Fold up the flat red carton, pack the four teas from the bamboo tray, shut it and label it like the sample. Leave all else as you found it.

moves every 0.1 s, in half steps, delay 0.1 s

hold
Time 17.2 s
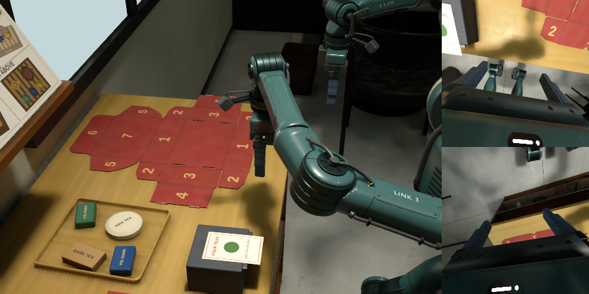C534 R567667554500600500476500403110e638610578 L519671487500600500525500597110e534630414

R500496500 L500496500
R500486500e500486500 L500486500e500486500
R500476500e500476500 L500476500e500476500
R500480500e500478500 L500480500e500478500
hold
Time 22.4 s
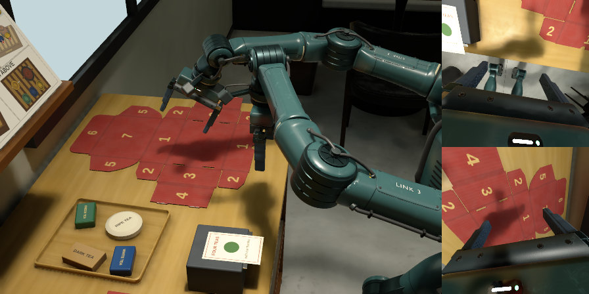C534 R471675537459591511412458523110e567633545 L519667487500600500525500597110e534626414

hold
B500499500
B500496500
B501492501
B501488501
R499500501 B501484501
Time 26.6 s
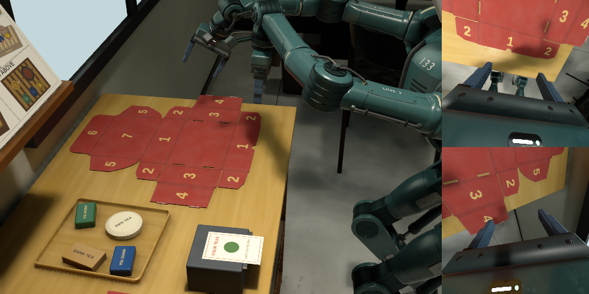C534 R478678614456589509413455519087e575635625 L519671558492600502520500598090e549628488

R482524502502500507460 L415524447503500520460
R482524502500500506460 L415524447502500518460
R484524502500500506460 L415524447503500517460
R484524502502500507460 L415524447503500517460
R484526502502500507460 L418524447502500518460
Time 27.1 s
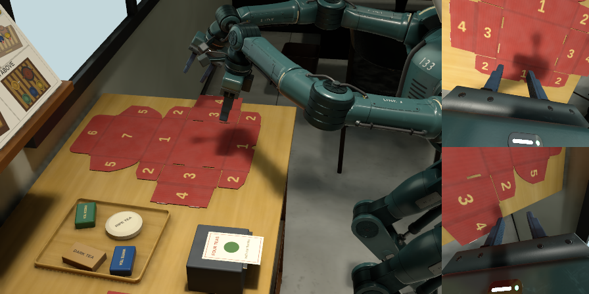C534 R473685615451587510415450518042e574639623 L495677544476597505521500598045e548633477

R486526503502500507466 L417522448503500520464
R487524502502500507500 L415524447505500518500
R489526500 L415524447503500517500
R490528499502500504500 L418524447503500517500
R492528500502500507500 L417524448505500518500
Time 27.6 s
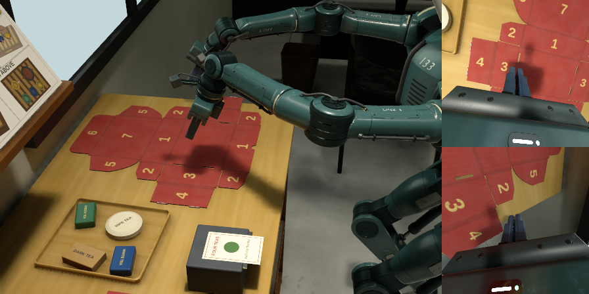C534 R470692615446583512418445518000e573644622 L472684530460591508521500598000e548639472

R493528502502500507500 L417526448505500518500
R494528503502500507500 L420534451502500518500
R496528499500500506500 L428544456502500518500
R497528500500500506500 L447564469505500518500
R499526499500500506500 L467576479505500515500
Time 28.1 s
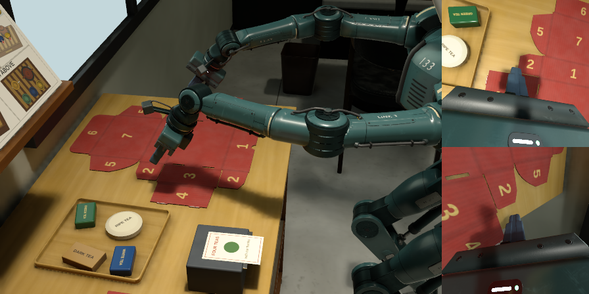C534 R468700615441580513422440517000e573648623 L450693516446583511521501598000e547647475

R500516500 L484552490502500510500
hold
L501500501
hold
hold
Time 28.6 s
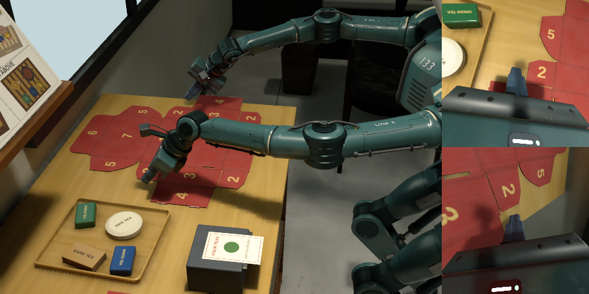C534 R468703615439578513424438517000e574650624 L446703513440579513521500598000e547653474

hold
R501516501501500501500 L503518508
R501532501 L505534513
R500534500 L504532510
R500518497 L502518504
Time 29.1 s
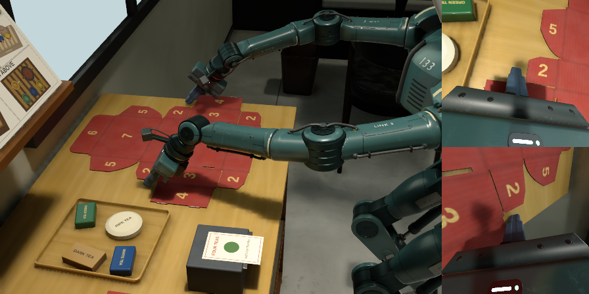C534 R468708616439578513424437517000e574651624 L446708515440579513521500598000e547655475

R501510499 L501510501
hold
hold
R508508486 L513508510500500500500
R522506474500498497500 L530506518500500497500
R553508473495498487500 L558508517498502487500
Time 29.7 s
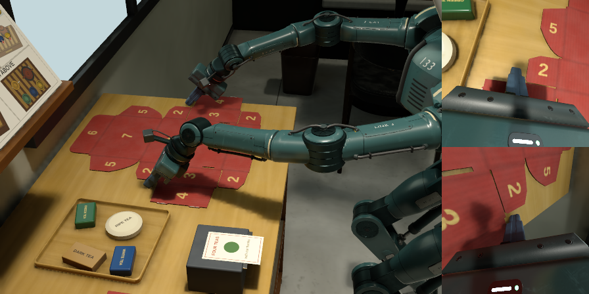C534 R468708615438577514425436517000e574652624 L447708515438578513520500598000e547655474

R580510486494500477500 L579508507495502479500
R592512494494502472500 L586508502495502473500
R593512495495502470500 L586508502495502473500
R592512497494502472500 L585508501495502473500
R589514497494500472500 L585508501495502473500
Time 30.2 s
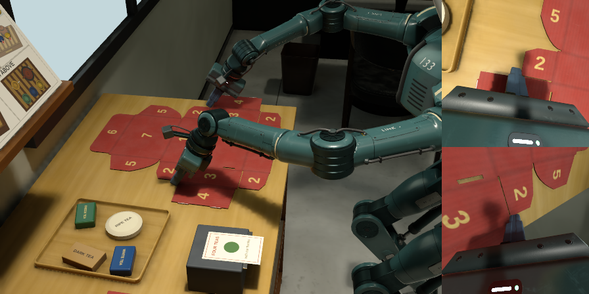C534 R487708612451587511416450520000e580646637 L466709517452587510522500598000e549651463

R586514497494500472500 L579508501495502476500
R583516497495502473500 L574508501495502476500e507488479
R578516497495502476500 L571508501495502476500e505488483
R574516498495502476500e510498515 L568508501495502479500e505492486
R569516497495500476500e516496518 L561508500495502482500
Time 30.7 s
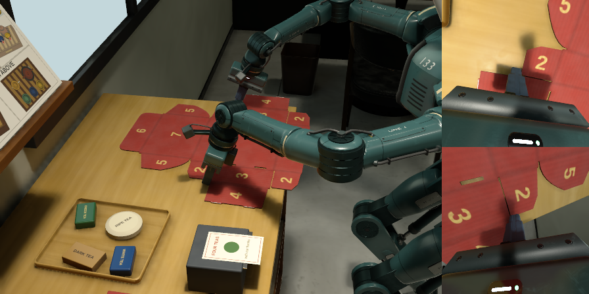C534 R508708611470595507408469523000e587642646 L486709516471596507523500597000e551648457

R565518499495500479500e517498519 L555508500495502482500
R557518499497500483500e513500515 L550508500497500483500
R550518500497500483500e513500512 L540508499497500486500
R527516509e507502507 L517506497
R505512515e501504501 L494500492500500494500
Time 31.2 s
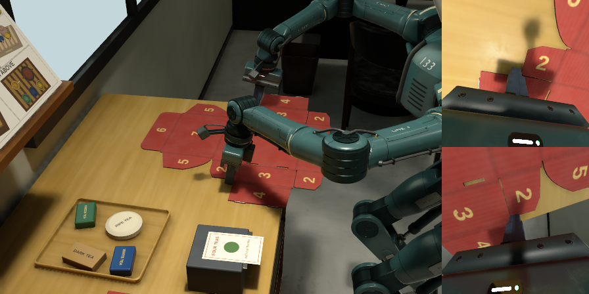C534 R522708610483598503404483524000e591640651 L499709516484599504524500597000e553647454

R495498517e500498500 L486488492
R493486516e499494499 L486478495
R496486507e499496499 L493480499
L499492499
R500500500501500499500
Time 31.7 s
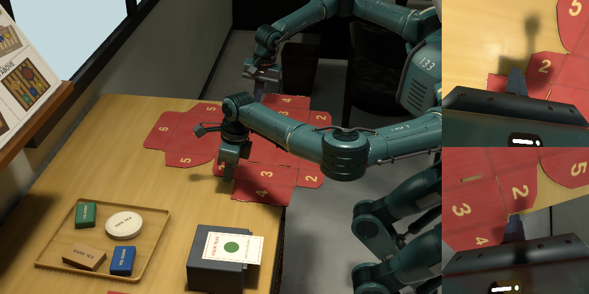C534 R522706613486599503404486524000e592640652 L498706515487599504524500597000e552646454

hold
hold
R489488503489506506540 L530486515499500499540
R475478506475512512540 L561476528500500497540
R468478511471516513540 L579480536500500497540
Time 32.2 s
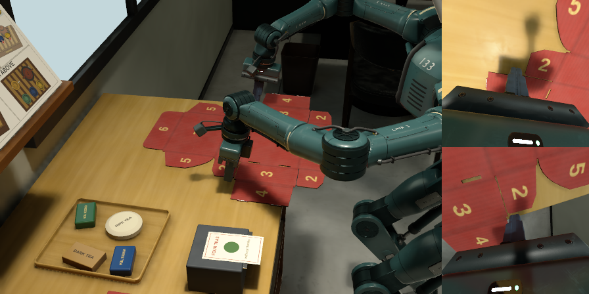C534 R521705613485599501404486526002e592640652 L500705516487599503524500597004e553645454

R463486512471514513540 L584494536498500496540
R461492512472514515540 L587502539498500496540
R462494514472514515540 L589502541500500497540
R462494514471514513540 L589502541500500497540
R461496512471514513540 L586502541498500496540
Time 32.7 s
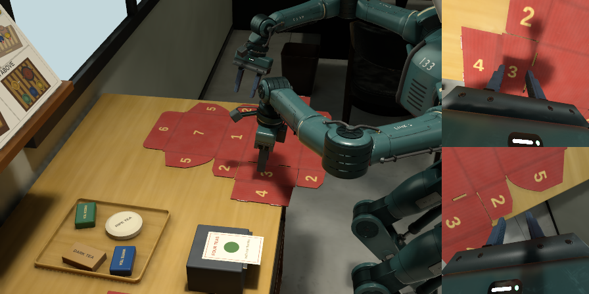C534 R511701617471593477411483543047e596645657 L523703526489599503524500597049e553643453

R461500512472514515540 L586502541498502496540
R462500514472516515540 L587500539501502496540
R462500514472516515536 L587500539501500496534
R461500512472514515500 L587506539498500496500e485494544
R461500512471514513500 L580524535498500496500e485504544
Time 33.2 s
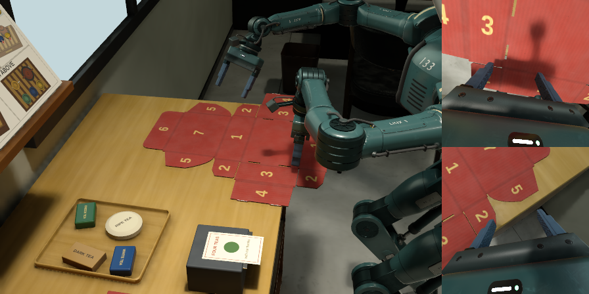C534 R501700620457581460420486558087e598652658 L545703536492600502525500597089e550643460

R461498512471514513500 L570540528e488516544
R461500512473514513500 L541540515500500497500
R462500514473514513500 L513532504
R461498512472514515500 L497526500
R463500512473514513500 L494526500
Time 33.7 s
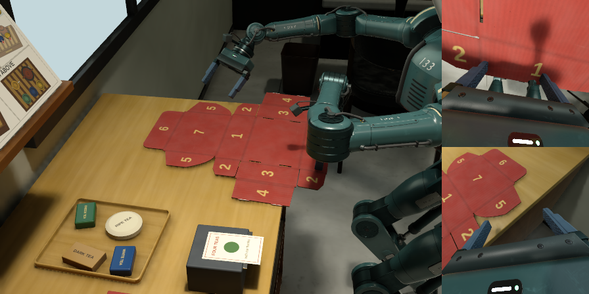C534 R490700624440560447431495572110e597661656 L562711542495600501524500597110e548646469

R478500509483510509500 L493524502
R491500497494502503500 L493520502
R490500476497494503500 L496510502
R482502455496488504500
R478502445496484504500 L499502501
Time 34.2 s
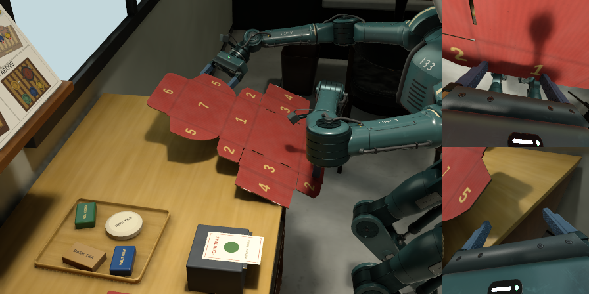C534 R484700624434548442434500575110e595667652 L560716542495600501524500597110e548649469

R478500448496484504500
R481500451494488506500
R483502454494492506500
R486504454494492506500
R488502458494494506500 L500498500
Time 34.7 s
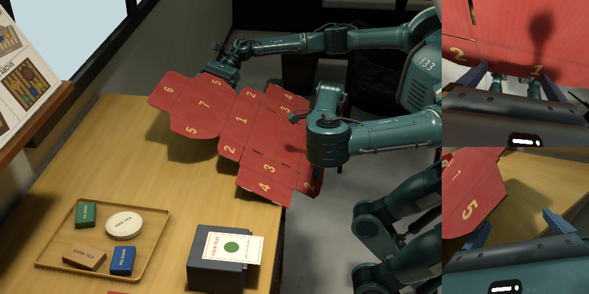C534 R478700610439541432426500567110e586670641 L560716543495600501524500597110e548649469

R492502476496496504500 L503490500
L504478498501500501500
L493460502503500514500
L477446506508500527500
R500500500 L456452511508500532500
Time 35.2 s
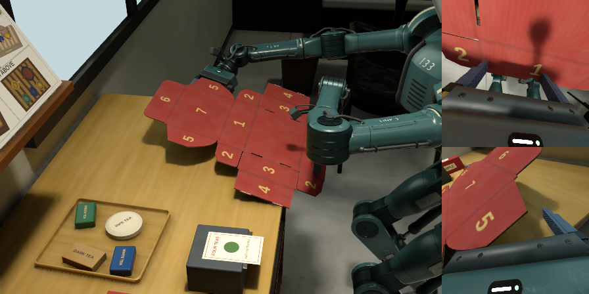C534 R477701604440537429423500564110e584671637 L560711543491600502524500597110e548646469

L441468513508500532500
L434480517508500532500
L431482517508500532500
L431482517508500535500
L432486516508500535500
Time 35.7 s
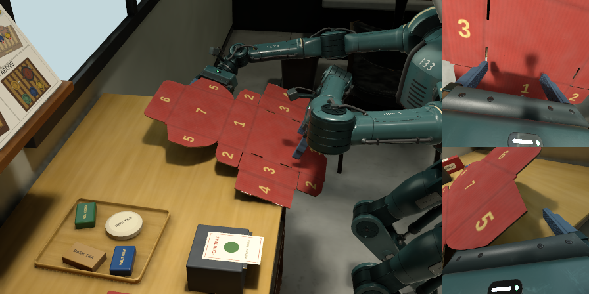C534 R477701604440537429423500564110e583671637 L545702547461592510524500597110e548640469

L437502514508500532500
L444518513508500530500
L466530509506500520500
L489534503
L500534500
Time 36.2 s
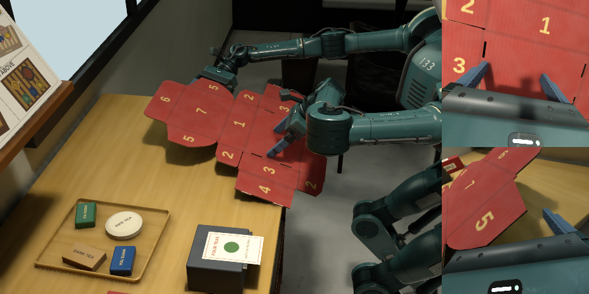C534 R477701604440537429423500564110e583671637 L529704550438577516524500597110e548643470

L501538499499500499500
L503534500
L504526498
hold
hold
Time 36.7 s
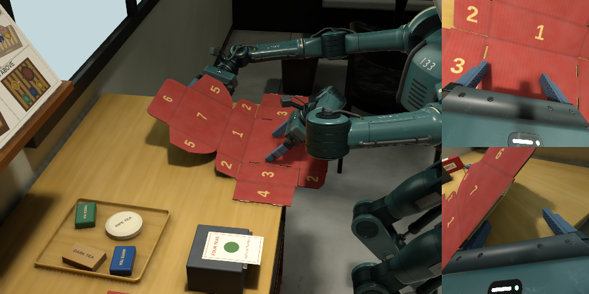C534 R477701604440537429423499564110e584671637 L529708550435575517524499597110e547646471

R507476487500492497500
R515452476499486499500
R518440470499482499500
R521444467497480497500 L506524497
R535448464500474497500
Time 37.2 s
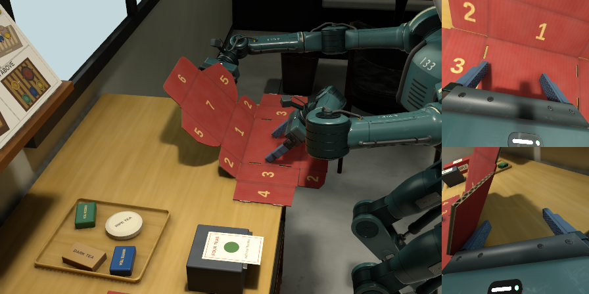C534 R480691600448537423417499555109e583668638 L529708550435575516523499597110e547646471

R551458461501468496500
R559470459510466493500
R559486459517468491500e502472510
R560504458521472492500e503474514
R559522459524476492500
